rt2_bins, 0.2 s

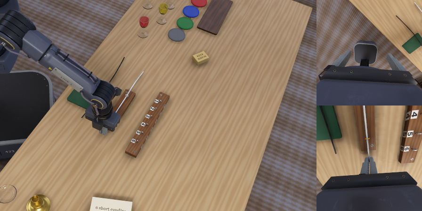R 471 -560 836, 0 0 -100, 82 -58 0, 3. L 444 -41 1063, 0 0 -100, 0 -100 0, 110. Camera 419 -1254 2036, 19 54 -82, 98 -18 11

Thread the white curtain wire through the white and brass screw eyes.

0 128 128 128 128 128 128 186 128 128 128 128 128 128 0
